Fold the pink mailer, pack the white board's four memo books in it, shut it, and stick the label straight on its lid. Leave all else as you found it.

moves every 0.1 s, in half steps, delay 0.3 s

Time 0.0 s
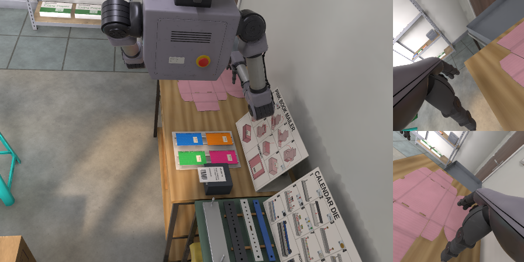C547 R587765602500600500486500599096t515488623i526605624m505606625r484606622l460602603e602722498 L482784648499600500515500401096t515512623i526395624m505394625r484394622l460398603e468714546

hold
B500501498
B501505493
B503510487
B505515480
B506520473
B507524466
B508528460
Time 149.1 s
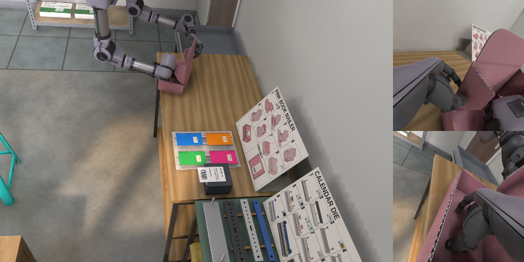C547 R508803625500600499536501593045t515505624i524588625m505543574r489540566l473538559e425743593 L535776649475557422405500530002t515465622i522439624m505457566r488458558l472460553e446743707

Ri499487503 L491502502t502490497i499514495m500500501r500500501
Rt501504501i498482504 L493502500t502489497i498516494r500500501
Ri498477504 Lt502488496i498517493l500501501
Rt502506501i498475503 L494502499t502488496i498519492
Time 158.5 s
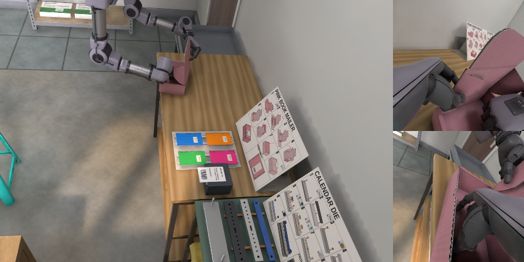C547 R505803619499600500540500592044t514507624i524588625m505543574r489540566l473538559e421743588 L532776642473557422406500533000t515464623i521447623m505455563r488457556l472460551e444743702

Rt500505500i500500501 Lt500497499i500503499
L501500504t500501500i500500499
Ri500499500 L502500506i500499500
L500500507
Ri500499501 L500500507t500499500
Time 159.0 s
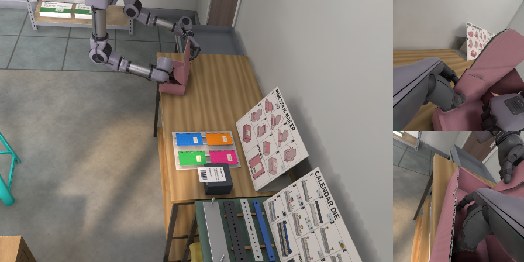C547 R505803619500600501540499592044t515507624i524588625m505543574r489540566l473538559e421743588 L531776642473557423406500533000t515465623i521446624m505455563r488457556l472460551e444743702

Rt500506501 L500502507t500501499i500500499
L501500512t500505500i501495500m500501503r500501503l500501502
Rt501506501 L501498517t500502500i500496501m500501505r500502504l500501504
Rt501506500i500499500 L500494523t500504500i501493501m500501507r500501505l500501504
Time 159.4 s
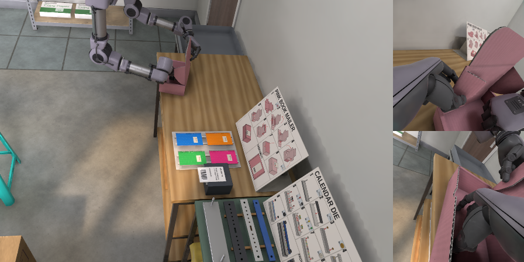C547 R505803619500600501540499592044t515506624i524588625m505543574r489540566l473538559e421743588 L532776643473557423406500533005t515468624i521442624m505455563r488457556l472460551e445743703

Ri500499500 L501492527t500503500i501493501m500500506r500501505l500501505
Rt501507500 L499492531t500506500i501493500m500501505r500501505l500501504
L499494531t501508500i501492500m500500504r500501504l500501503
L500496520t500509500i501491500l500501502
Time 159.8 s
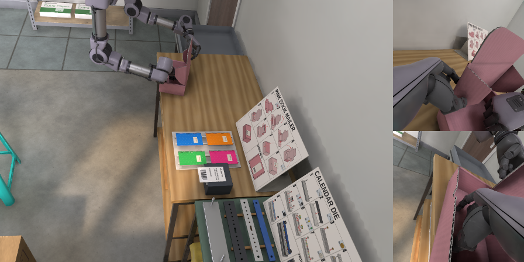C547 R505803619500600501540499592044t515507624i524587626m505543574r489540566l473538559e421744588 L532776646473557423406500533012t515473624i522437625m505456568r488459560l473461554e444743705

Lt500508500i501491500
Ll500500501
L498500501
Rt501508501i500498501
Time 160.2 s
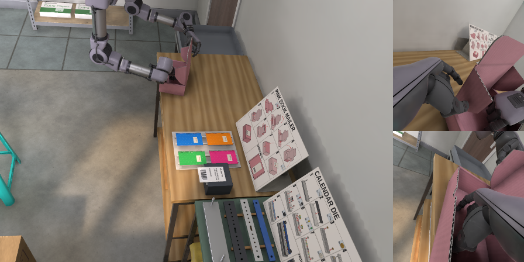C547 R505803619500600501540499592044t515506624i524587626m505543574r489540566l473538559e421744588 L532774651473557423406500533028t515483624i523424625m505456574r489460565l473463559e444742710

hold
R496512498 L495500514502502499500t500502500i500498500
R496482498493500500500i500498500 L486496541508506497500t500503500
R496450498491500502500t501506500 L475490559516512495500
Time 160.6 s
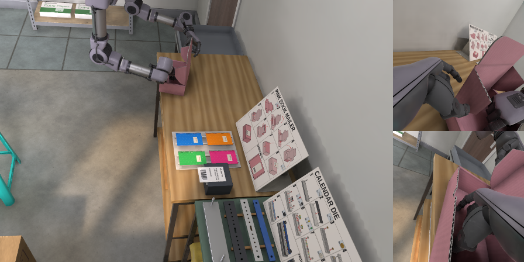C547 R505803619500600501540499592044t515507624i524587626m505543574r489540566l473538559e421743588 L532774651473557423406500533033t515486624i523420625m505456574r489460566l473462560e444742710

R499428496t500496500 L469488559520518493500t500504500i500497500
R496420488498502501500t499492500i500502500 L466490548521522489500t500502500
R484420482504506499500t499492500 L462492529521524489500t500505500i500495500
R472420476508510497500i500502500 L457492516525526486500t500501500i500499500
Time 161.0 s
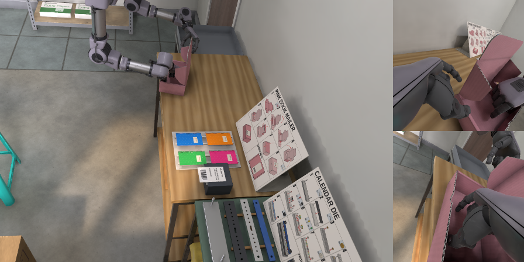C547 R505796619499600497540503592036t516514625i524585626m505543574r489540566l473538559e420744588 L528773661470564430408500539037t515489624i524418625m505456574r489460566l473462560e443741717

R463424465512514496500t500496500i500503500 L448492502527530482500t500504500i500496500
R461430459514516495500t500496500i500504500 L444492495525534481500t500502500i500498500
R463444455509512496500 L444492495524536479500t500505500i500495500
R468456451508510497500t500496500i500504500 L444494500520536477500t500502500i500499500
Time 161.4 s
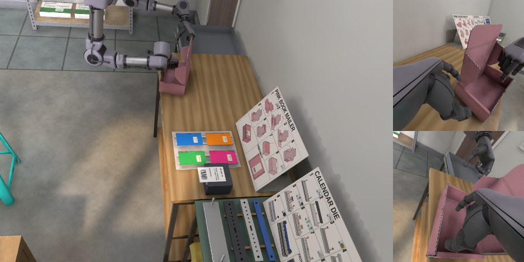C547 R500776613502600502546498589046t515505625i524588626m505543574r489540566l473538559e414742579 L517771667466581452419501558043t515493624i524414625m505456574r489460566l473462560e438739726

R469462443506510498500 L444494505519538473500t500504500i500496500
R466464433505510496500t500496500i500504500 L439494506520540470500t500502500i500498500
R466468426505508496500t500496500i500504500 L440496508517542469500t500505500i500495500
R468472421505508496500t500496500i500504500 L443498511516544468500t500502500i500499500
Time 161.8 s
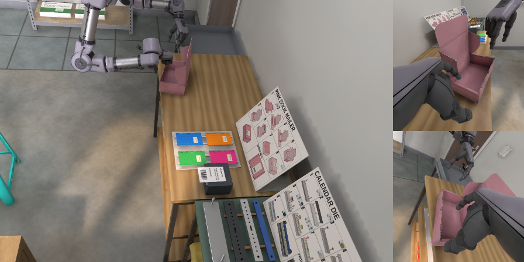C547 R492765603505600507553491584054t515500625i525593626m505543574r489540566l473538559e405735556 L505770668473593475438503578049t515497624i524410625m505456574r489460566l473462560e431738727

R470478422503508498500t500495500i500504500 L447500513512542466500t500504500i500496500
R471484426503508498500 L454500512507536470500t501506500i501494500
R481490449 L470500510504526479500t501506500i501494500
R495496476502502499500 L488500504
